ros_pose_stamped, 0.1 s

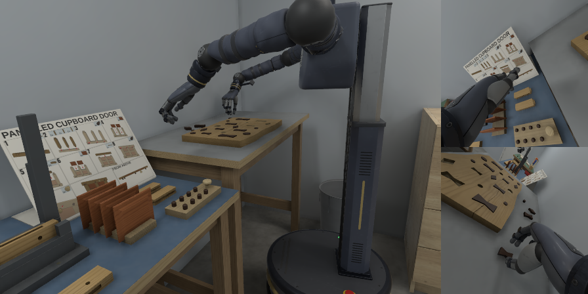R 525 -386 887, 2 7 -100, 31 95 8, 32, tips 15 24 124, 24 70 125, 7 70 125, -10 40 66, -21 39 60. L 466 385 973, 0 0 -100, -100 0 0, 0, tips 64 -96 80, 23 -81 105, 5 -84 111, -13 -78 106, -32 -69 91. Base. Camera 92 1173 1133, 30 -91 -27, -95 -30 -5
right_pose: {position: {x: 0.5249, y: -0.3857, z: 0.8869}, orientation: {x: 0.156, y: 0.987, z: 0.038, w: 0.004}}
right_gripper: {position: 0.0317}
right_thumb: {thumb_x: 0.0149, thumb_y: 0.0235, thumb_z: 0.1244}
right_index: {index_x: 0.0236, index_y: 0.0703, index_z: 0.1250}
right_middle: {middle_x: 0.0067, middle_y: 0.0702, middle_z: 0.1251}
right_ring: {ring_x: -0.0099, ring_y: 0.0403, ring_z: 0.0662}
right_little: {little_x: -0.0213, little_y: 0.0389, little_z: 0.0597}
left_pose: {position: {x: 0.4665, y: 0.3850, z: 0.9729}, orientation: {x: -0.707, y: 0.708, z: 0.000, w: 0.002}}
left_gripper: {position: 0.0000}
left_thumb: {thumb_x: 0.0642, thumb_y: -0.0960, thumb_z: 0.0797}
left_index: {index_x: 0.0232, index_y: -0.0806, index_z: 0.1048}
left_middle: {middle_x: 0.0045, middle_y: -0.0842, middle_z: 0.1108}
left_ring: {ring_x: -0.0134, ring_y: -0.0780, ring_z: 0.1059}
left_little: {little_x: -0.0315, little_y: -0.0686, little_z: 0.0911}
base: {forward: 0.0000, left: 0.0000, turn_left: 0.000}

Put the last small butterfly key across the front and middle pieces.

right_pose: {position: {x: 0.5250, y: -0.3858, z: 0.8778}, orientation: {x: 0.156, y: 0.987, z: 0.038, w: 0.004}}
right_gripper: {position: 0.0266}
right_thumb: {thumb_x: 0.0149, thumb_y: 0.0275, thumb_z: 0.1244}
right_index: {index_x: 0.0236, index_y: 0.0673, index_z: 0.1250}
right_middle: {middle_x: 0.0067, middle_y: 0.0662, middle_z: 0.1251}
right_ring: {ring_x: -0.0100, ring_y: 0.0406, ring_z: 0.0658}
right_little: {little_x: -0.0211, little_y: 0.0389, little_z: 0.0597}
left_pose: {position: {x: 0.4666, y: 0.3849, z: 0.9727}, orientation: {x: -0.707, y: 0.708, z: 0.000, w: 0.002}}
left_thumb: {thumb_x: 0.0636, thumb_y: -0.0965, thumb_z: 0.0792}
left_index: {index_x: 0.0233, index_y: -0.0805, index_z: 0.1048}
left_ring: {ring_x: -0.0134, ring_y: -0.0779, ring_z: 0.1059}
left_little: {little_x: -0.0316, little_y: -0.0692, little_z: 0.0917}
